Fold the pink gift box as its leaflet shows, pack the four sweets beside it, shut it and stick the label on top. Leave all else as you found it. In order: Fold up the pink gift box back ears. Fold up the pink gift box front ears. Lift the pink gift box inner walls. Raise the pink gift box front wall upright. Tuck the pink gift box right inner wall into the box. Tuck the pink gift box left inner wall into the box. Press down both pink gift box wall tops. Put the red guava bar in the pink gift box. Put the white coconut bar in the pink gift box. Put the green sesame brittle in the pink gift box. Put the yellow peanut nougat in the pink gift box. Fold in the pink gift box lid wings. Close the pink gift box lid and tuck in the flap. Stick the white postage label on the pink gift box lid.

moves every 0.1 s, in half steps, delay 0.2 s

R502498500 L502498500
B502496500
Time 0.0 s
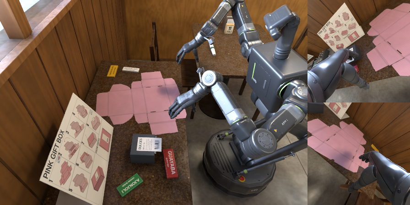C544 R553677525500600500401500484096t515488623i521606624m504606625r487607622l472604602e625609590 L537682423500600500599500516096t515512623i521394624m504394625r487393622l472396602e598661362

B508487500
B517474500
B525462500
B530454499
B532449499
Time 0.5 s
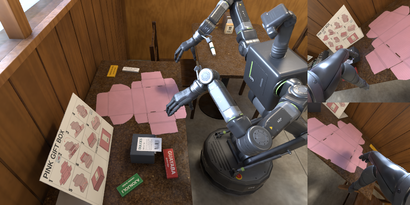C544 R549677530500600500401500484096t515488623i521606624m504606625r487607622l472604602e620609594 L532682429500600500599500516096t515512623i521394624m504394625r487393622l472396602e594661367

B532449499
B529454500
B525462500
B517473500
B509485500
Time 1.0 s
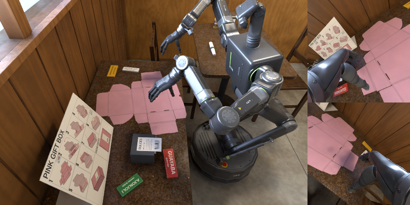C544 R528678555500600500401500484096t515488623i521606624m504606625r487607622l472604602e601609617 L510682453500600500599500516096t515512623i521394624m504394625r487393622l472396602e574661390

R507494493
hold
hold
L498500502
hold
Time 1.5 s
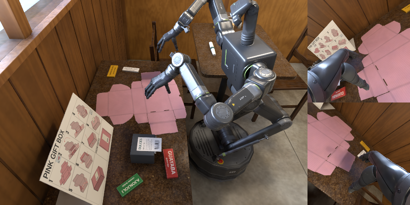C544 R525677558500600500401500484096t515488623i521606624m504606625r487607622l472604602e595608623 L507682457500600500599500516096t515512623i521394624m504394625r487393622l472396602e569660396

hold
hold
hold
hold
hold
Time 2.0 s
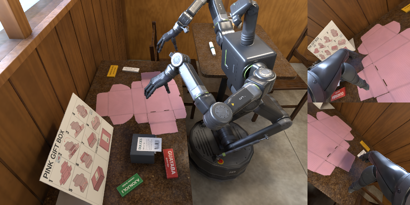C544 R524677559500600500401500484096t515488623i521606624m504606625r487607622l472604602e595609624 L507682457500600500599500516096t515512623i521394624m504394625r487393622l472396602e568661396

hold
R498496502
R494492511498502502500
R485488524
R477484538497504505500
R471480549495506505500
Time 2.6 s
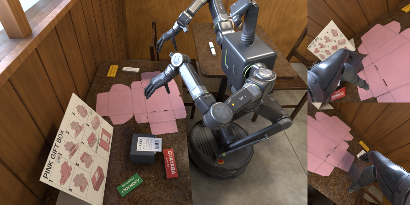C544 R523677560499600499401499485096t515488623i521606624m504606625r487607622l472604602e596610624 L507682457500600500599500516096t515512623i521394624m504394625r487393622l472396602e568661396

R467482560495506505500
R464486570493504505500e518566536
R463494576493502505500e514580538
R462504581490502503500e509590535
R461516579490498501500e500594528
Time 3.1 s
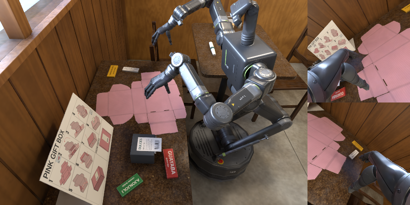C544 R514673575495600493401495489096t515488623i521606624m504606625r487607622l472604602e600621632 L507682457500600500599500516096t515512623i521394624m504394625r487393622l472396602e568661396

R460532571490494500500e491606524
R460546557490488498500e480604513
R457562539490482498500e466610503 Le500502500
R454570515490476498500e452610491
R452576489491468497500e440606479
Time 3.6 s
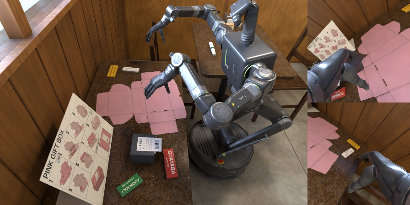C544 R503681593497598483401494484096t515488623i521606624m504606625r487607622l472604602e599647638 L507682457500600500599500516096t515512623i521394624m504394625r487393622l472396602e568661396

R448576461494462499500e424592465
R446572437494458501500e416580454
R445562417497454505500e413566444
R449554401499448506500e407552433
R451540390501446510500e406536427
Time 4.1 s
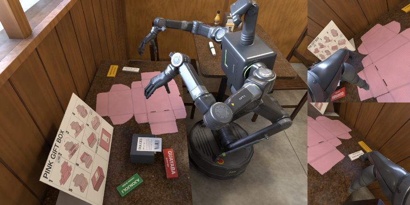C544 R489701585505597476412493454096t515488623i521606624m504606625r487607622l472604602e582672632 L507682457500600500599500516096t515512623i521394624m504394625r487393622l472396602e569661396

R456528383504448512500e409520423
R462516384506450513500e418508423
R469504389506452515500e424496423
R474498397508454515500e434488427
R480490408508460515500e443482432
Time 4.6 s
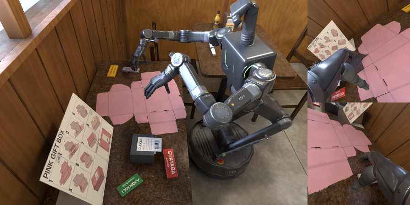C544 R477710556507598481444489418096t515488623i521606624m504606625r487607622l472604602e559680613 L507682457500600500599500516096t515512623i521394624m504394625r487393622l472396602e569661396

R486488419508464515500e452482438
R490486433506470513500e462482447
R492488449505478509500e471484458
R494490462505484507500e479486467
R499492480503490506500
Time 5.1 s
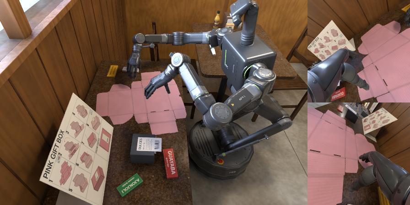C544 R472709535501599490475490404096t515488623i521606624m504606625r487607622l472604602e545676596 L507682457500600500599500516096t515512623i521394624m504394625r487393622l472396602e568661396

R501494492
hold
R502498500500500500500
hold
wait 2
R504496499
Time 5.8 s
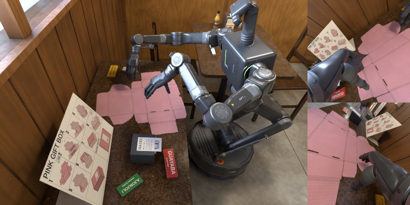C544 R471708532498600491481491402096t515488623i521606624m504606625r487607622l472604602e542674592 L507682457500600500599500516096t515512623i521394624m504394625r487393622l472396602e568661396

R506494499
hold
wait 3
Ri498500500m500487500r500495501
Ri496500500m500461491r500472499l501485506
Ri495500500m501443468r501440477l505454502
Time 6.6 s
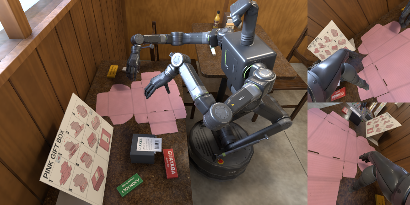C544 R472707532498600491481491402096t515488623i521606624m504606625r487607622l472604602e542674593 L507682457500600500599500516096t515512623i521394624m504394625r487393622l472396602e568661396

Rm502453453r502441452l507436478
Ri498500500m502476459r504465447l506452454
Rr502491467l504480458
Rr500500488l501499479
Rl500502494
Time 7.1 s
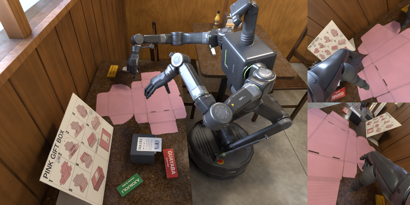C544 R472707532498600491481491402072t515488623i516604624m506544578r490540573l478537574e542674593 L507682457500600500599500516096t515512623i521394624m504394625r487393622l472396602e568661396

Rr500500498l500501497
Li499500500m500513500r500505501
Li497500500m500539491r500528499l501515506
Rl501500499 Li495500500m501557468r501560478l505546502
Li495500500m502547453r502559452l507564478
Lm502524459r503536447l506548454
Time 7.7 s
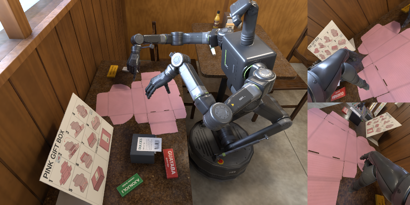C544 R472707532498600491481491402072t515488623i516605624m506544575r490540566l478539560e542674593 L507682457500600500599500516090t515512623i519394624m504420622r487411622l472404606e568661396

Lr502509466l503521458
Ll500500479
Lr500499497l501500495
Ll501500498
Lr500500499l501500498
